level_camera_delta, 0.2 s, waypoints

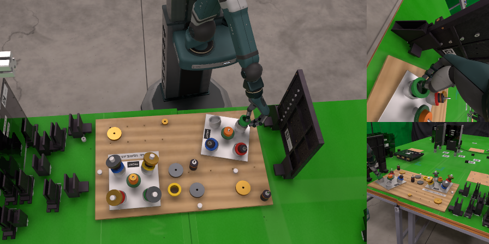R 347 1373 758, -35 90 -27, 88 21 -43, 2, tips 16 37 124, 21 55 125, 4 53 125. Base. Camera 1448, 5 88 48, 100 -6 0

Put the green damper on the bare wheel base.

R499502500499501499498t500508497i500495498m501498499
